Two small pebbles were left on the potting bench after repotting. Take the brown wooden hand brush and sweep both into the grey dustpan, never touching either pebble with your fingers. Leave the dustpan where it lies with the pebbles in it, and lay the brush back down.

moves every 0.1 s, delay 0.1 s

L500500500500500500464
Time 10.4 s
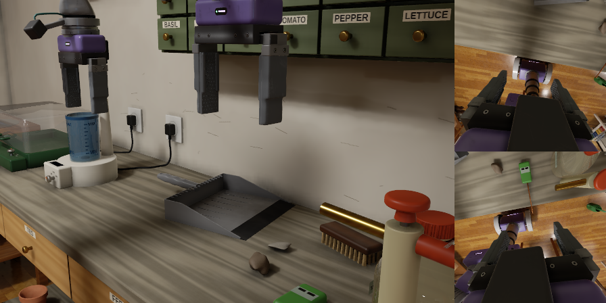C514 R503520382500600500569500428094e445453335 L434530458500600500569500428094e364454438

R502502502500499499500 L501501502500501500500
R505505505501499498500 L502503505501503500500
R512512512503497496500 L505507511503506501500
R520519520505495493500 L508511518504509501500
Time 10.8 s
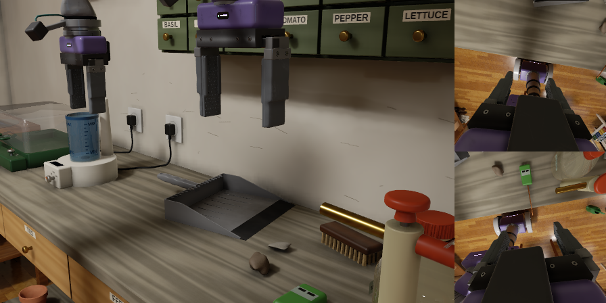C514 R507524386505600503572499430094e447454336 L436532461499600503564503423058e366454439

R526526526507493491500 L511515524505513501500
R530530531508491489500 L514517528507515501500
R532532534509490489500 L515518530508516501500
R533532535510490489500 L515519530508517500500
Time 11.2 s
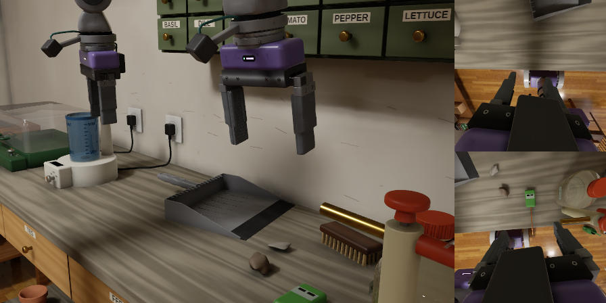C514 R518535398516598515579496439094e454458342 L441538472499599511548510413058e373458443

R533532535511490489500 L515519530507517499500
R533532535512490489500 L515518531507517499500
R532531535512490489500 L516517531508517498500
R531531534512491490500 L516518530508517498500
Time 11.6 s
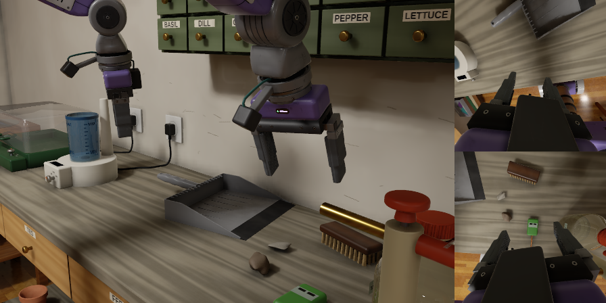C514 R534551415528589536587492451094e464466348 L448547487506597523521521405058e379463448

R530532533511491491500 L516518530507518498500
R529533532511490491500 L516519530507518497500
R527533531511490492500 L517519529507517496500
R526533529511491492500 L517520529507517496500
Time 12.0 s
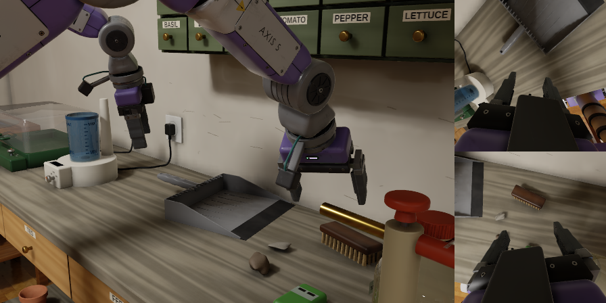C514 R546565428532579553592488463094e478482351 L455556500517594530497531405058e383470454

R525532529511491493500 L516521529506517496500
R524531529511491494500 L516523529506517496500
R522528524510493495500 L516524529506518495500
R518523519509494495500 L516524528506518495500
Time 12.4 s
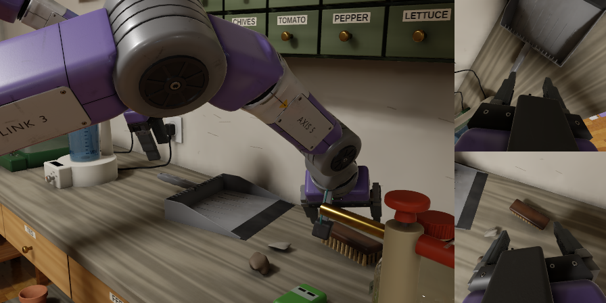C514 R554577439530569566595486471094e488505351 L462565511528591532477539411058e385479462

R512514513506496496500 L516523527505517495500
R507508506503498498500 L517523526505517494500
R503503503 L515521524504515494500
R501501501501500500500 L511517520503513496500
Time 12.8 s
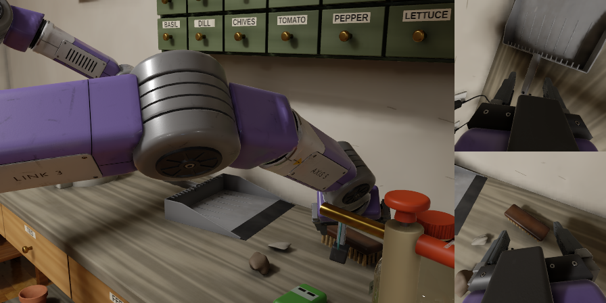C514 R558581442530564571595484474094e490516352 L468574523542586529459547422058e384493471

L508511514502509497500
L505507508501505498500
L502503503501502498500
hold
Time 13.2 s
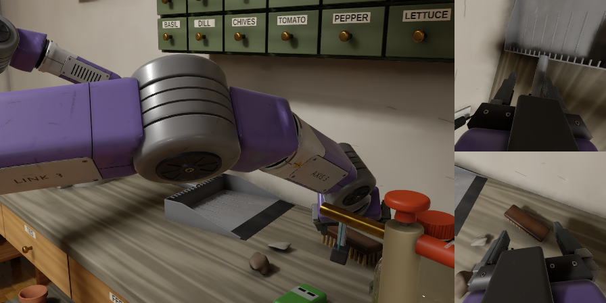C514 R558581443530563571595484474094e490516352 L471578527548584527453550427058e384501475

hold
hold
hold
hold
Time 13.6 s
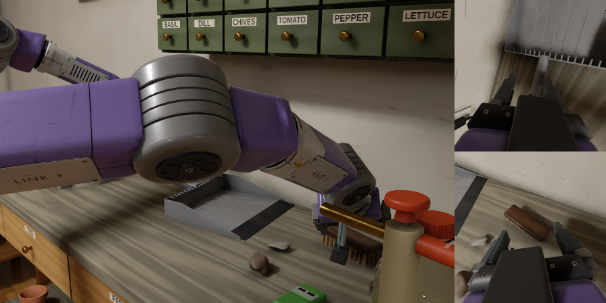C514 R558581442530563571595484474094e490516352 L471578527548583527454550427058e383500475

Re499495505
Re498491508
Re497490509
R500499500e498491510
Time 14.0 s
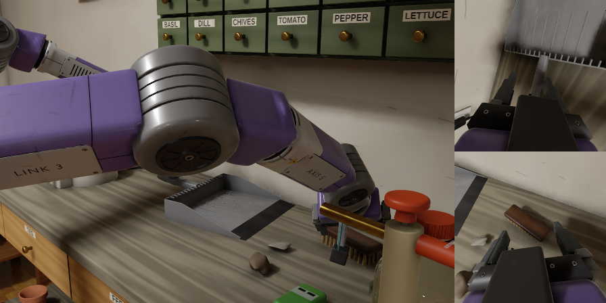C514 R558581442530563571595484474094e490513354 L471578527548583527454550427058e383500475

Re497492508
Re497492509
Re497493510
Re496492512
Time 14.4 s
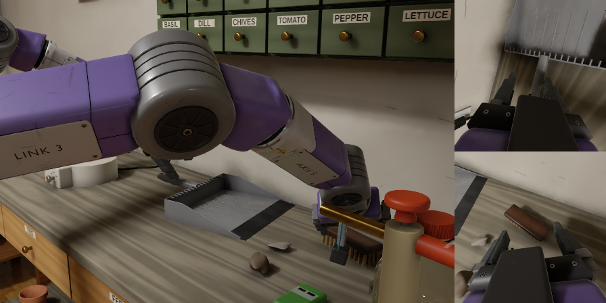C514 R558581442530563571595484474094e488510358 L471578527548583527454550427058e383500475

Re497494512
Re496494511
Re496494512
Re495494514
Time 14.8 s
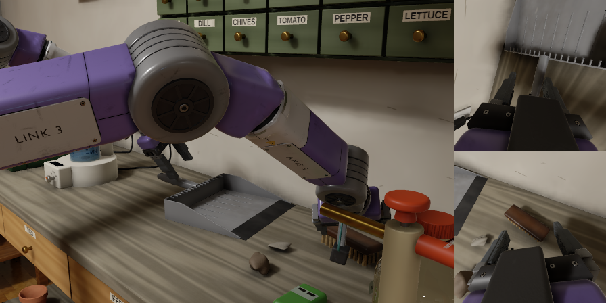C514 R558581442530563571595484474094e486507363 L471578527548583527454550427058e383500475

Re495495515
Re494496516
Re494497515
hold
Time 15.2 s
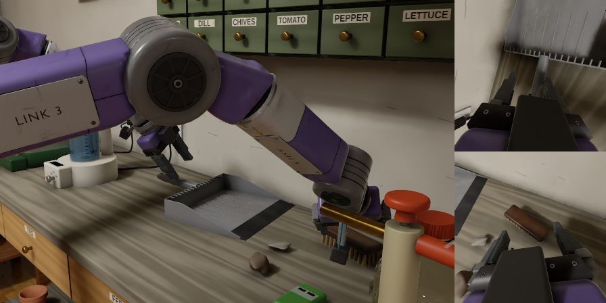C514 R558581442530563571595484474094e484505370 L471578527548583527454550427058e383500475

hold
hold
R503505502 L501506499
R507511506500499500500 L501514499
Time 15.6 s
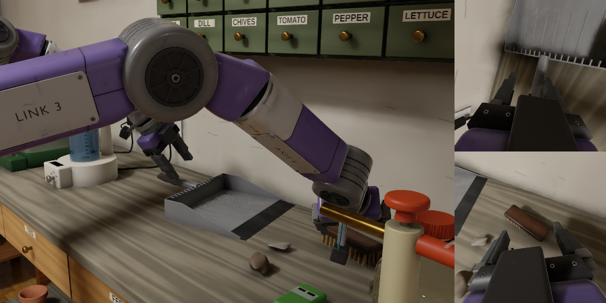C514 R558582443530563571595484474094e484506370 L471580526548583527454550427058e384501475

R510519509 L502521499
R512522510 L503524500500499500500
R508519508 L503521500
R504514506 L503515501
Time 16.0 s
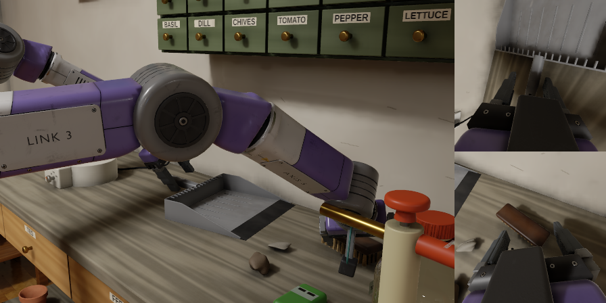C514 R562590447529564572596485475094e485520375 L472589526548583527454550427058e386506475

R502508504 L502508501
R501504502 L501504500
R501501501
R500501500500500500495 L500500500500500500460
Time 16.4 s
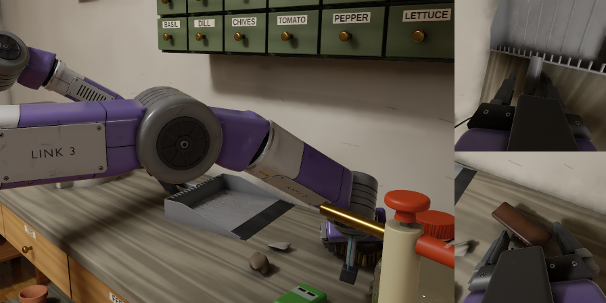C514 R563592448529563572596484475094e484524376 L472590527548583527454550427058e387508475

R497500499 L500500500500500500460
R493500498500500502490 L500500500500500500460
R488500497501500503500 L500500500500500500460
R484500496501499503495 L500500500500500500465
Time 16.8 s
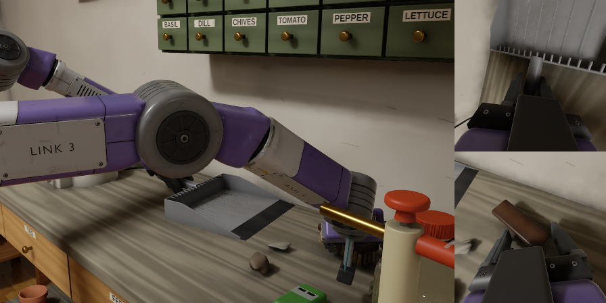C514 R560592447528564572596487475084e485520374 L472590527548584527454550427030e387508475

R484500495501500504500
R484499496501500504495
R484500496501500504500e499485496
R485500497501500504494
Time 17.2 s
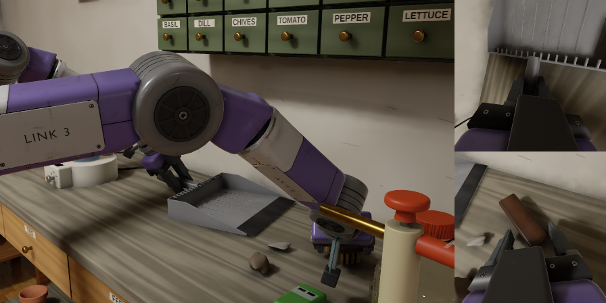C514 R553592445524564573596492475074e485512371 L472590527547584527454550427029e388508475

R491500500501500504500
R498500503501499505494
R501501504501499504500
R501500503501500503500
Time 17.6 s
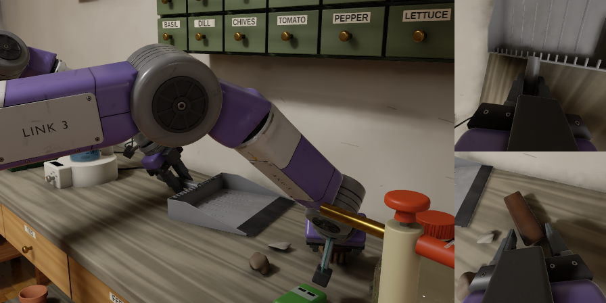C514 R551592446520564574597499475062e485513372 L472590527547584527454550427029e387508475

hold
R500500500500500500500
hold
R501500500500500500460
R501500500500500500460
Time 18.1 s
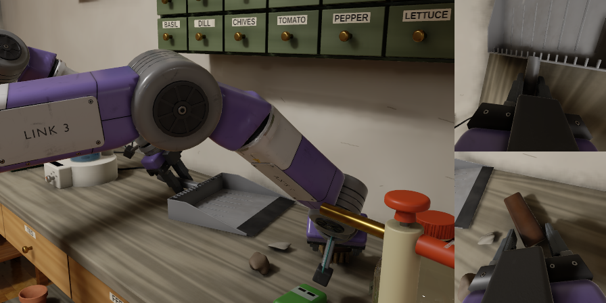C514 R551592446519564574597500475062e485513372 L472590527547584527454550427029e387508475

R500500500500500500460
hold
R500500500500500500460
R500500500500500500460
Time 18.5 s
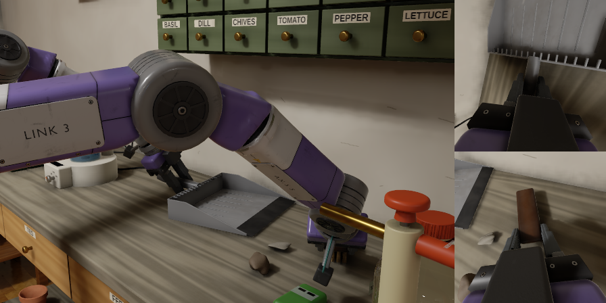C514 R551592446519564574597500475044e485513372 L472590527547584527454550427029e388508475

R500500500500500500490
R500500500500500500490
R500500500500500500490
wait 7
R499496500499501500500 L498496500500501500500
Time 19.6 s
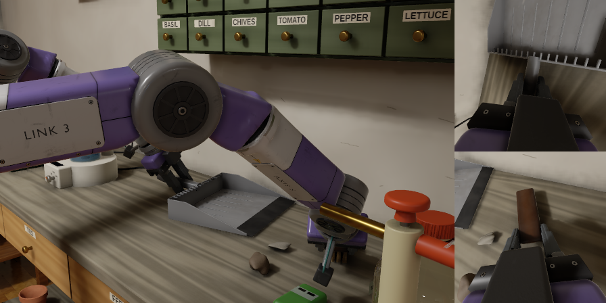C514 R551592446519564574597500475044e485513372 L472590527547584527454550427029e388508475

R497490499499502500500 L495491500500502500500
R495480498499504500500 L489486501500506499500
R494474498498506501500 L481486501501509499500
R490475498497509501500 L473491502501512500500
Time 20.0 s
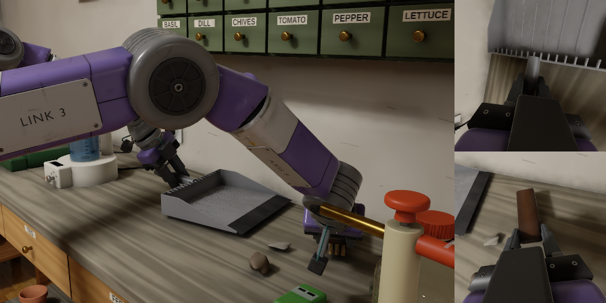C514 R549585445523566572595500469044e483504372 L467586527549584524447550432029e381505477

R487480496497512501500 L471498502501513501500
R485485494497515502500 L475505502500512500500
R483490494496516502500 L483509500500509500500
R482494493496517502500 L490510500
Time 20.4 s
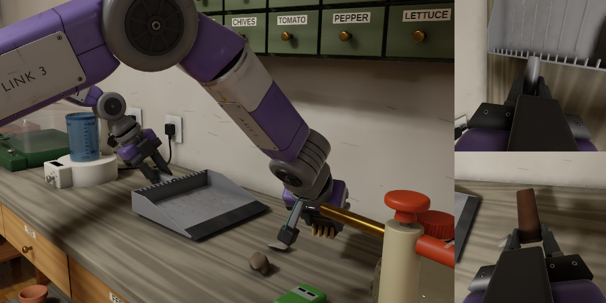C514 R542578443538571560585500447044e477489370 L456588527550585516434550443029e370506481

R480496493496517503500 L496507500500501499500
R480497491496517504500e504493477 L498504500
R480495493497518503500
R481495493498518502500
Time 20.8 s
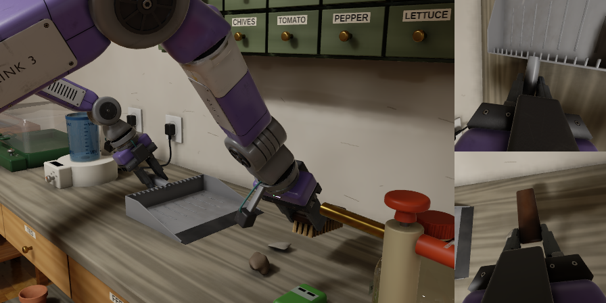C514 R535576440547575546570500429044e477485363 L456589527552584515435550443029e368508482

R480497494499518501500
R480498493499518501500
R480498493499518501500
R480500493500517500500e495497508
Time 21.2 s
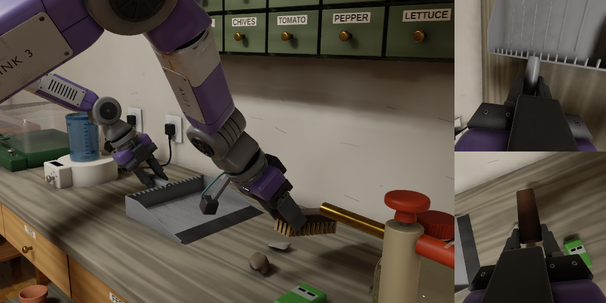C514 R526575437556577531548500412044e474481365 L456590527551584515435550443029e369508482

R480501493500517499500e496499509
R480502493500518499500
R480502493501518498500
R480503493501518497500
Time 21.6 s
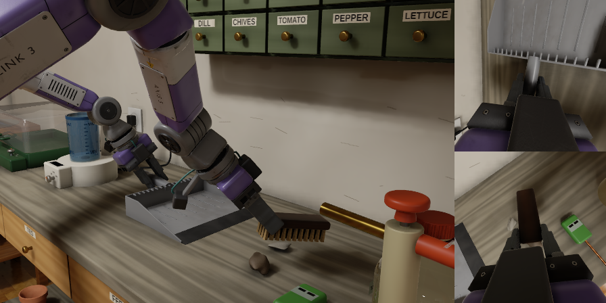C514 R517576434564575515523500403044e472481370 L456590527551584515435550443029e369508482

R480504492500518496500
R479504492500518496500
R479504493500518496500
R479505493499517496500
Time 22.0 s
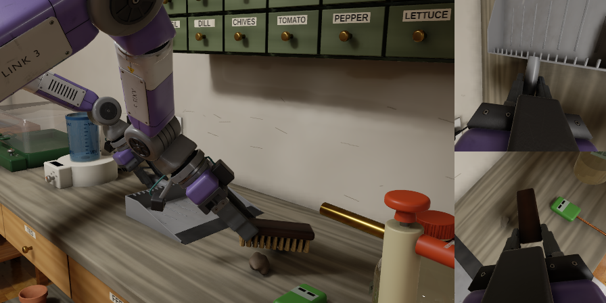C514 R508577430570572497496500400044e468483379 L456590527551584515435550443029e369508482

R479505492499517495500
R479504492499518496500
R479504492499518497500
R480503493499516497500
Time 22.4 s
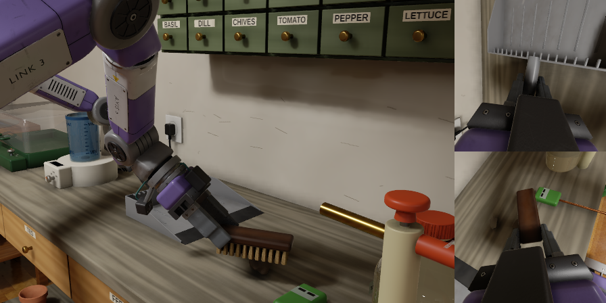C514 R499579427570567478470500405044e465487388 L456590527551584515435550443029e369508482

R483503494499514497500
R488502496499510498500
R493501498499505499500
R497500499
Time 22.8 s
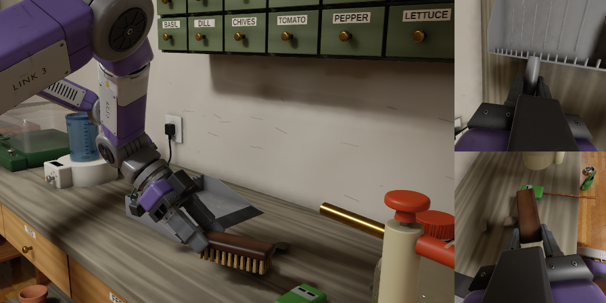C514 R493580425568565466456500410044e463489392 L456590527551584515435550443029e369508482

R499500500500501500500
R500500500
hold
R500502499
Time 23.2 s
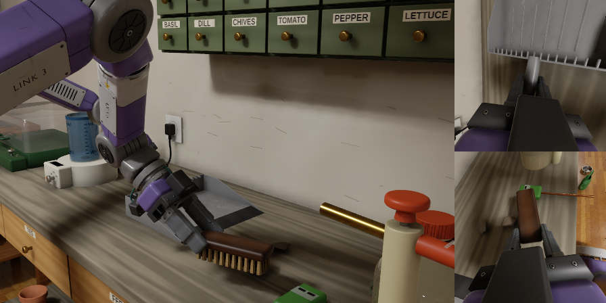C514 R493581425568565466455500411044e463490393 L456590527551584515435550443029e369508482

R503509498
R507518498500499499500
R510523506
R511523516500499500500
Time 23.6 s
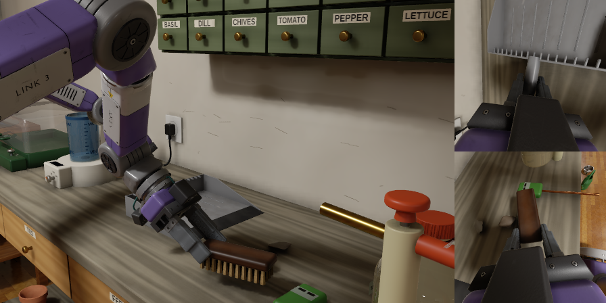C514 R496587425568564466455500411044e464495395 L456589527551584515435550443029e369508482

R512515520500495500500e503519508
R513506520500490500500
R511501516500485500500
R510499513500482500500
